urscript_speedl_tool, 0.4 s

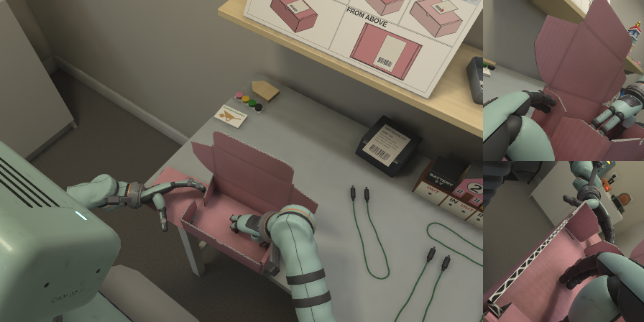R 21 838 340, 5 100 8, -84 0 55, 58, tips 12 5 104, 18 74 105, 4 77 105. L -130 811 395, 75 23 -61, -65 16 -74, 81, tips 12 26 94, 18 -104 95, 3 -104 96. Base. Camera 1653, 0 83 55, 100 0 0

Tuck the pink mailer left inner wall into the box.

speedl(in_tool([0.001, 0.000, -0.001, 0.00, 0.00, 0.00]), a=5) # right
rq_move(59) # right
set_thumb([0.000, 0.000, 0.000]) # right
set_index([0.000, 0.000, 0.000]) # right
set_middle([0.000, 0.000, 0.000]) # right
speedl(in_tool([-0.016, 0.129, -0.110, 0.44, -0.68, 0.42]), a=5) # left
rq_move(0) # left
set_thumb([0.000, -0.012, 0.010]) # left
set_index([0.000, 0.016, 0.011]) # left
set_middle([-0.001, 0.018, 0.011]) # left
set_base([0.000, 0.000, 0.000])
